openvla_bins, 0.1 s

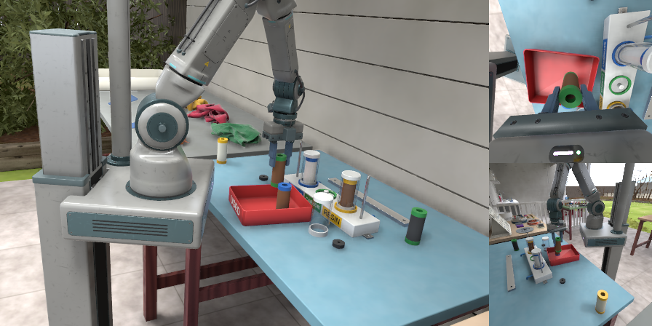R 104 -4 1241, -8 94 34, 89 -8 45, 39. Base. Camera 557, 7 -94 -34

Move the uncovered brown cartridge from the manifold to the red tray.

128 129 128 128 128 128 66 128 128 128
